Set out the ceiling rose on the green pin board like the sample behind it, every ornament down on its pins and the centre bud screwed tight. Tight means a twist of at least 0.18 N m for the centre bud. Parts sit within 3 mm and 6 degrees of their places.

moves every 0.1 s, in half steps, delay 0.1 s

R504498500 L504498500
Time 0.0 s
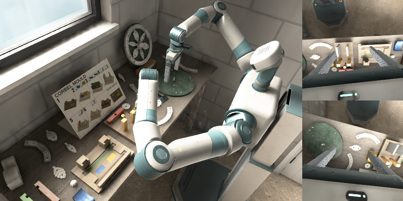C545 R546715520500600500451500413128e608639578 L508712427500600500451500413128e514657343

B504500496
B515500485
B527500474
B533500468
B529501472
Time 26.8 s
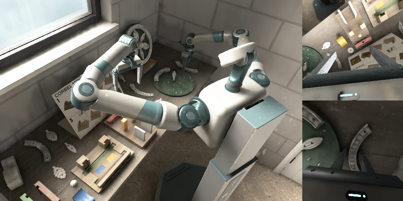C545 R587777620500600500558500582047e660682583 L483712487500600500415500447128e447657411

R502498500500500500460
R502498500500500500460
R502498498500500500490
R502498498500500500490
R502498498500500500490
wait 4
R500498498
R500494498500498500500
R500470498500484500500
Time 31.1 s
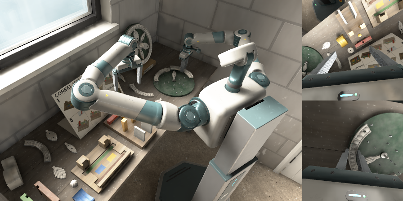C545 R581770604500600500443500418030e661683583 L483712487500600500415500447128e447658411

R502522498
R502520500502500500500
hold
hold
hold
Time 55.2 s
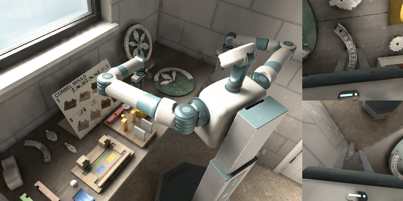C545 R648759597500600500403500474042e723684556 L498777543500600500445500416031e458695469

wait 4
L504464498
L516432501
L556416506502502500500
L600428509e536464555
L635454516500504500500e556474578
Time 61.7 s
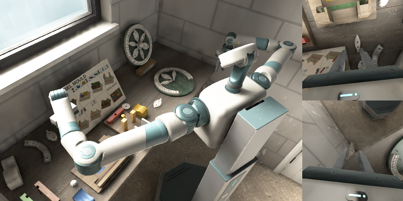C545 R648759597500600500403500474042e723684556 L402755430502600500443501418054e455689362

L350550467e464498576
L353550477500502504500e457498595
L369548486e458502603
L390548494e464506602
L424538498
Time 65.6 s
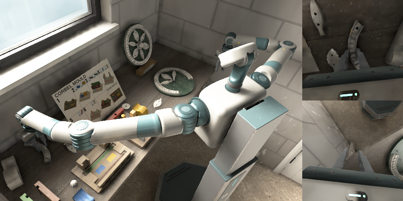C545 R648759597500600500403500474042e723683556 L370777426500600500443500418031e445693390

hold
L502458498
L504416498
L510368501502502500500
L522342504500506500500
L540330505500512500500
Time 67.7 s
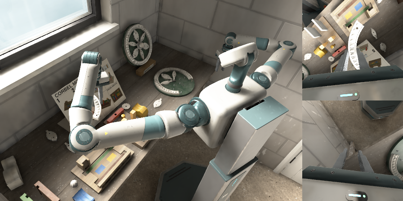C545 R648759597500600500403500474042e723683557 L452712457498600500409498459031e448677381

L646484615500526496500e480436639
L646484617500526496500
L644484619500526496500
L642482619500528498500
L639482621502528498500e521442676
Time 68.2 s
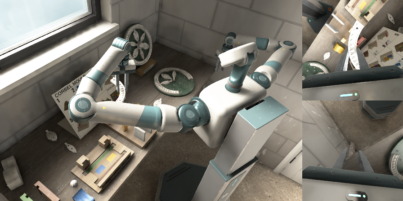C545 R648759597500600500403500474042e723683556 L482709481499600499403499477031e445664413

L641484621502526498500e535444677
L642484619502526496500e549448676
L644486617500526498500e561456677
L644488617500526498500e573462674
L646492617500526498500e586468669
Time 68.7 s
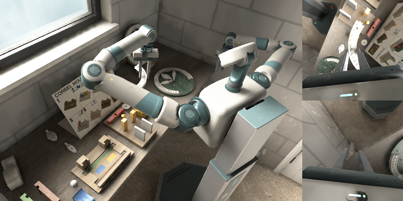C545 R648759597500600500403500474042e723683556 L513705509499600499400499498031e456652449

L648496613502528498500
L648502611502528498500
L650508608502528496500
L651518604502526498500
L653530598502526498500e625510628
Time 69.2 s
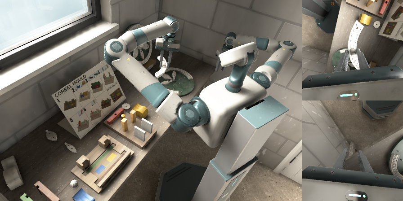C545 R648759597500600500403500474042e723683556 L540706531499600499401499515031e477649481

L654544590502526498500e629520620
L650562583502526498500e626536610
L645580575502526498500e623550599
L632606564502526498500e614566589
L616626553502528498500e599582576
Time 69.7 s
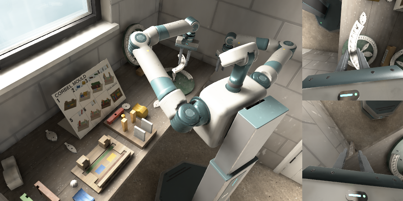C545 R648759597500600500403500474042e723683556 L573719551499600499406499535031e503656504

L595648539502528498500e580594562
L574660528500526498500e566602551
L553666518500526498500e547606538
L537662511502524498500e532604526
L522644504502520498500e521594518
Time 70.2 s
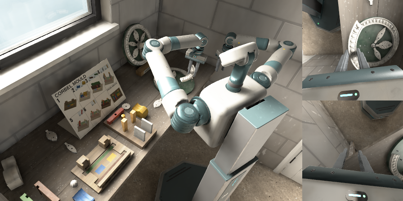C545 R648759597500600500403500474042e723683556 L588752558499600499415500552031e516675514

L514618499502514498500e515574511
L506574496e510552507
Le504526502
hold
hold
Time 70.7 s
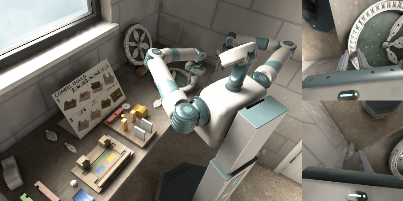C545 R648759597500600500403500474042e723683556 L590768558500600500418500557031e517685515

L500498498
hold
L500504498
L500512496
L500520496
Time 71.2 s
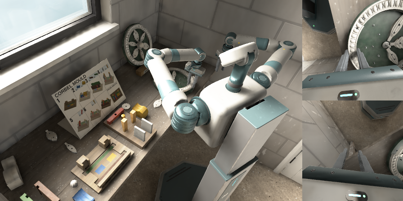C545 R648759597500600500403500474042e723683556 L590769558500600500418500557031e518686515

L500522496
L500522496
L500524496
L500524498
L502516498
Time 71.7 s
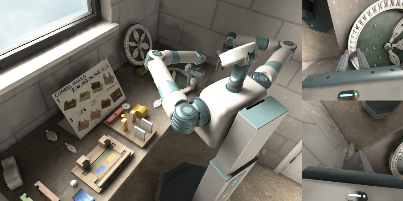C545 R648759597500600500403500474042e723683557 L589773558499600500418499557031e518689515

hold
hold
hold
hold
L502502498500500500511
hold
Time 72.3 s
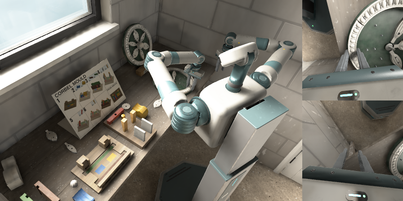C545 R648759597500600500403500474042e723683556 L589773558500600500418500557031e518689515

hold
hold
L500494496
L494462494
L481428489502500498506
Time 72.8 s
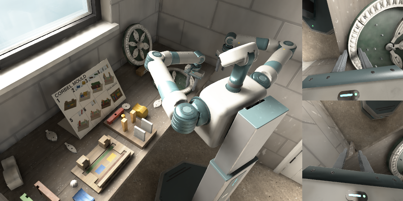C545 R648759597500600500403500474042e723683556 L590772558499600499418500557042e518688515

L442418472e436446475
L405432451500496500506e403450459
L377454433e382466445
L369472424498494500507e377474435
L370490416498494500500e373486424
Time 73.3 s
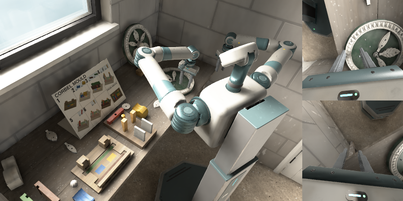C545 R648759597500600500403500474042e723683556 L571760548500600501417499555061e498679506

L372506412498492500507
L372520410498492500500
L374526410498492500506
L378526411498494500500
L388524413498494502500
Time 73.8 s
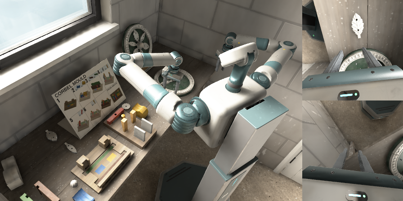C545 R648759597500600500403500474042e723683556 L542763529501600501414500551074e473680487

L407524425e424510414
L428526440498496502500e447510434
L457518463
hold
L494502494500500500500
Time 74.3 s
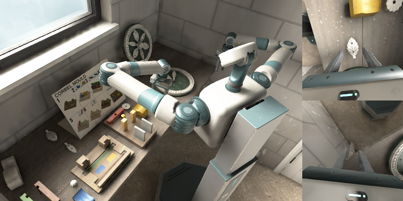C545 R648759597500600500403500474042e723683556 L531768519500600500413500549074e462682474

hold
hold
L498498496
L498512496
L498534494500498500500
L500550494
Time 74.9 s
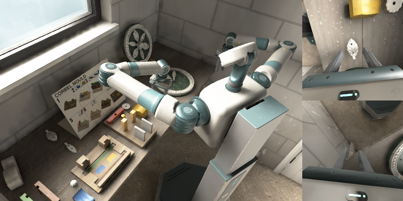C545 R648759597500600500403500474042e723683556 L531770519500600500413500549074e461684473

L500552494500498500500
L500538496
hold
hold
L498500498
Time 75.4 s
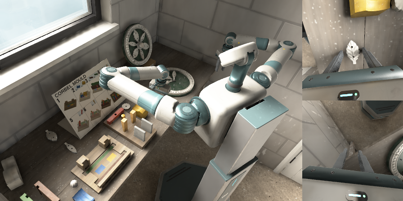C545 R648759597500600500403500474042e723683556 L531777519500600500412500548074e462689474

L498500498500500500460
L498500498500500500460
L500498498500500500460
L500498498500500500490
L500498498502500500490
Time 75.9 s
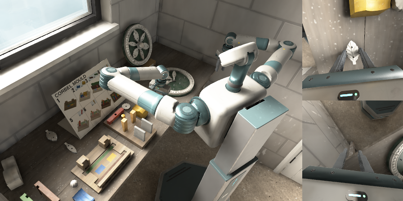C545 R648759597500600500403500474042e723683556 L531777519500600500412500548050e462689474

L500498498502500500490
hold
L498498496500500500500
hold
hold
L500498498
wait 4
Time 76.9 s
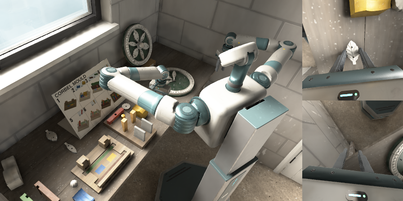C545 R648759597500600500403500474042e723683556 L531777519500600500412500548050e461689474

L498500496
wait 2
L500468498500498500500
L504438504500494500500
L524420532500486500500e522444528
L548426560500478500500e546454558
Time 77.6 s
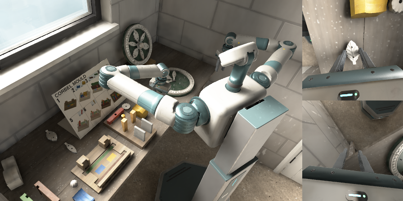C545 R648759597500600500403500474042e723683556 L531770520500600500411500545050e462684474

L568448589500472500500e570466583
L580470604500468500500
L584488611500468500500
L586496611502468500500
L582502606502470500500
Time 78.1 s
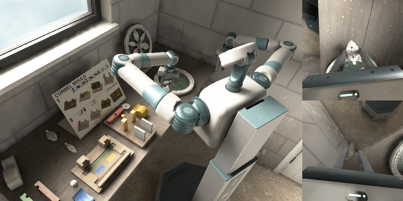C545 R648759597500600500403500474042e723683556 L547763542500600499403500524050e479680494

L577508600504472500500
L562518581504478500500
L546526560504484498500
L526524534
hold
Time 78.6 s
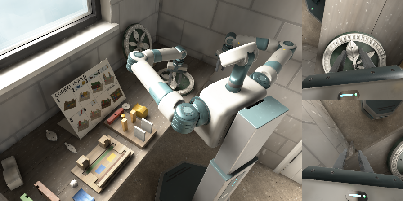C545 R648759597500600500403500474042e723683556 L560767558500600499400500509050e495685505

L500504502502498500500
Le504498502
hold
hold
hold
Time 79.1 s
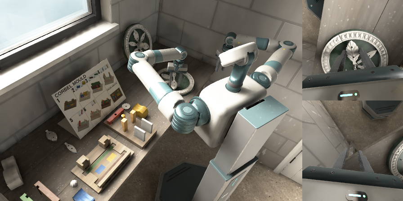C545 R648759597500600500403500474042e723683556 L560768559500600500400500508050e495685505

L502506498
L502514500500502500500
L502522498
L500522498
L500522498
L498518498
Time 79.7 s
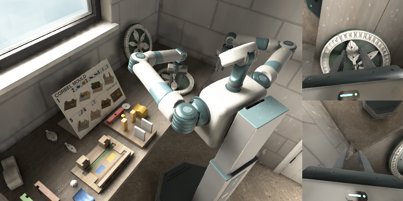C545 R648759597500600500403500474042e723683556 L560772559500600500400500509050e496688506

hold
hold
hold
L500502498500500500512
hold
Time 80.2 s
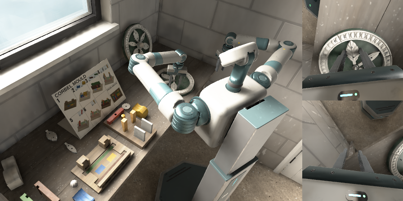C545 R648759597500600500403500474042e723683556 L560773559500600500400500509052e496689506

L500500498
hold
L494478494
L487438487
L462410467500496500500e460442473
L430404443500490500500e426436446
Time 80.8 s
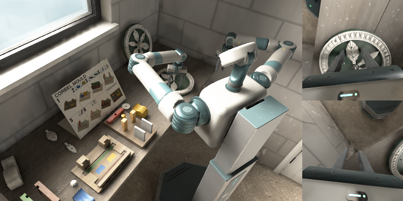C545 R648759597500600500403500474042e723683556 L558766558500600500400500509062e493684504

L400420418500484500500e403442425
L381438407500478500500e387456403
L371456402500476500500e388468393
L369468400498474500500e390480384
L367480400498476500497e397490376
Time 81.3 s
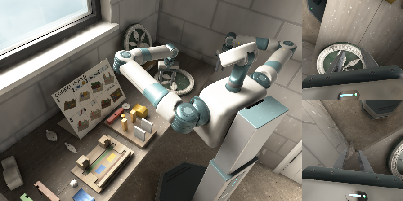C545 R648759597500600500403500474042e723683556 L537754542500600501400500496062e471674484

L365488400498476500500e404496368
L363496398498476500500e412502363
L363502398498474500500e420508358
L365506398498474500500e431512354
L367508396498474500500e439514347
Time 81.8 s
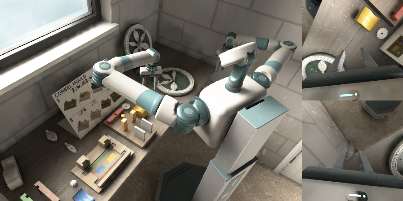C545 R648759597500600500403500474042e723683556 L509752521500600501402501478059e452674454

L370508394498476502500
L372506392498476502500
L374504390498476502497
L376504386500474500497
L378504385500474500500e492520339
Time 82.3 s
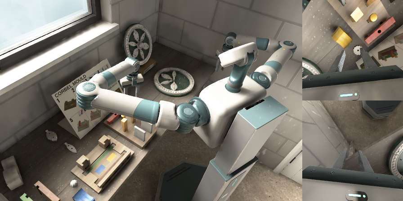C545 R648759597500600500403500474042e723683556 L479754497500600500409500459056e443679419

L382504383500474500500e503518348
L384504383498476502500e511518352
L385508381498476502500e519524359
L385508381498476502500
L385512379498476502500
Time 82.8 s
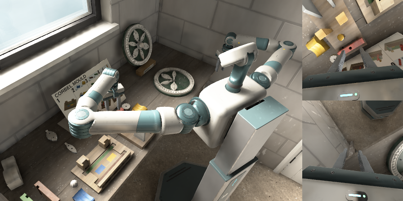C545 R648759597500600500403500474042e723682556 L457755474500600500417501445056e446683387

L385516379500474502500
L385518381500474502500
L387522381500474500500
L387524381498476500500e534524426
L388528383498476502497
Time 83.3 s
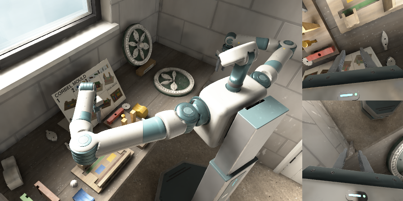C545 R648759597500600500403500474042e723682557 L433759449501600501428501430056e454688365

L392530388498476502500
L403530401500480502500
L420532418500486502500
L444528442
L470518468
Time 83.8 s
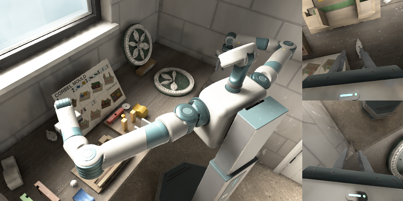C545 R648758596500600500403500474042e723683556 L411767427501600500439501421053e458690357

hold
hold
hold
hold
hold
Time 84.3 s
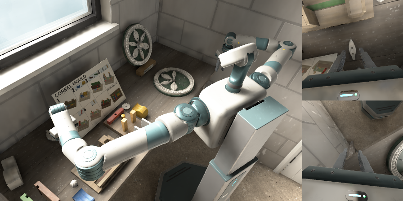C545 R648759597500600500403500474042e723683557 L409768426500600500439500420053e458690357

L502498500
L504498502
hold
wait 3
L500520500
L500542500
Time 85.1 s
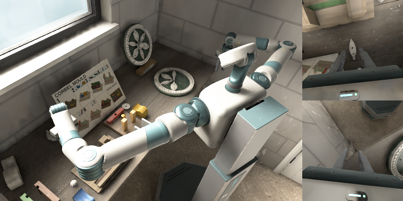C545 R648759597500600500403500474042e723683557 L409768426500600500439500420053e458690357

L500554500
L502546498
L502528498
hold
hold
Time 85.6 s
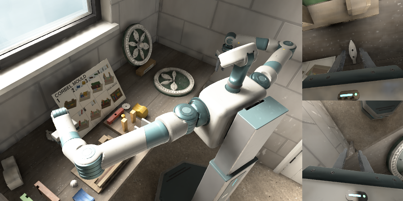C545 R648759597500600500403500474042e723683557 L409777426500600500439500421053e457691358

hold
L500498498500500500460
L500498498500500500460
L500498498500500500463
hold
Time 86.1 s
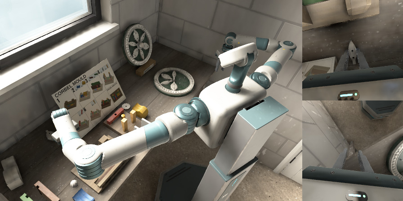C545 R648759597500600500403500474042e723683557 L409777426500600500439500421029e457691358

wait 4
L504460500
L510420503
L527382514
L552370528
L583380548
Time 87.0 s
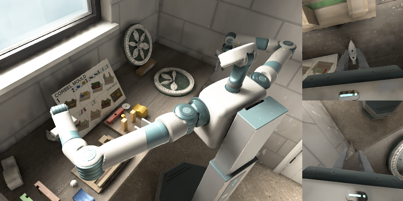C545 R648759596500600500403500474042e723683557 L411764427500600500439500420029e459690356

L606398562
L625424576
L634442582
L640458587500500498500
L642468589
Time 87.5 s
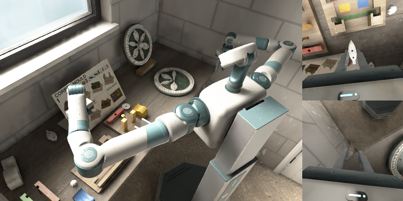C545 R648759597500600500403500474042e723683557 L437745444499600500440499420029e456688361

L641474593e462484583
L641478597500498498500e458478599
L637480600e455472617
L635486604e458466637
L632490606
